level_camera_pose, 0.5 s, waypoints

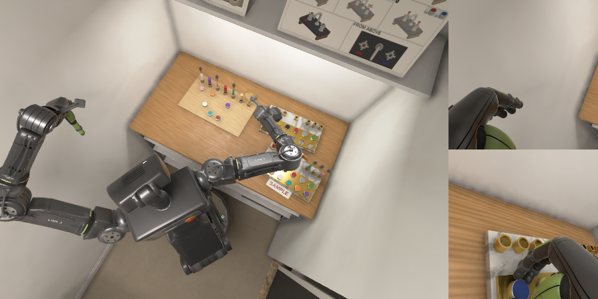R 261 1262 615, 0 100 0, 86 0 51, 24, tips 15 27 125, 24 64 125, 6 67 126, -10 43 56, -22 42 51. L -522 769 377, 0 100 0, 47 0 -88, 96, tips 15 12 123, 21 -106 124, 4 -106 125, -13 -107 122, -28 -104 102. Base. Camera 1304, 0 95 32, 100 0 0
R565815404500600500586500551024t500500500i500500500m500500500r500500500l500500500 L369692344500600500547500412096t500500500i500500500m500500500r500500500l500500500 B500500500

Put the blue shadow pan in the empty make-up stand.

R565815404500600500586500551041t500491500i500510501m500508500r500499504l501498505
